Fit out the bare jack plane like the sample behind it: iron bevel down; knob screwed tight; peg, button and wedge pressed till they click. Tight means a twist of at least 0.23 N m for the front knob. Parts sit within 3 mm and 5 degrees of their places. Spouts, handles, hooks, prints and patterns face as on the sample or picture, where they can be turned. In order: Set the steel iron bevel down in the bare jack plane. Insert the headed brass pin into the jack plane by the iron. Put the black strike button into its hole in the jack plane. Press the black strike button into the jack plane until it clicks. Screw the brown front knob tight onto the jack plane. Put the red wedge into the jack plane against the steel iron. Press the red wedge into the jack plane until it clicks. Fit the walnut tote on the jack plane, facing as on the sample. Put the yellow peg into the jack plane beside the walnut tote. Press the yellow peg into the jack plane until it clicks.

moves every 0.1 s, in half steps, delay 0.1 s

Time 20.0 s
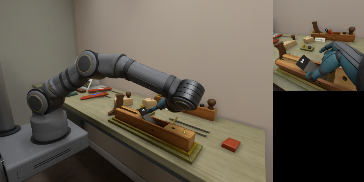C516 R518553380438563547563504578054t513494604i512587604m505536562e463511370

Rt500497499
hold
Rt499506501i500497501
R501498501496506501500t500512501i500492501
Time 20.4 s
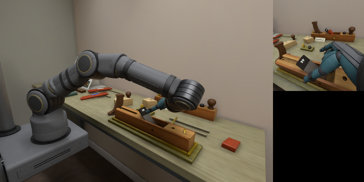C516 R518553380438563547563504578060t513490603i513589604m505536562e463511370

R503500503491512505500t500516501i500489501
R505500506481520509500t500513500i500488500
R510500510474528513500t500512500i500487500
R514500515465538519500t500514500i500487500
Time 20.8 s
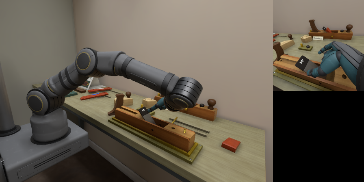C516 R519553380439564548568510573038t513506604i513576605m505536562e462510371

R518500516458548520500t500514500i500487500
R521504519451558521500i500488500
R523506522447568520500t500505499i500494500
R527514526443574512500t500498500i500499500
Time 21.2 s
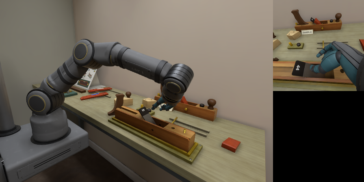C516 R522553383445568548582533547016t513520604i513561605m505536562e458503378

R532520531443578504500t500499500i500499500e442450579
R534530534444578493500t501509498i501489498m500500499
R537538537445580483500t500501500i500499500m500501500
R537546539446576471500t500505499i500495499
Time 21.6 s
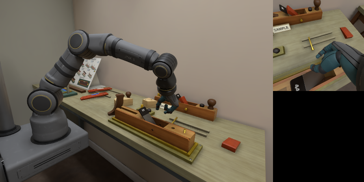C516 R528557387463582544591542497010t513523604i513555605m505536562e450495389

R537552542449574466500t499497501i499503501m500500501
R537550542453566462500t500498501
R534546539459558465500
R531540536467546468500
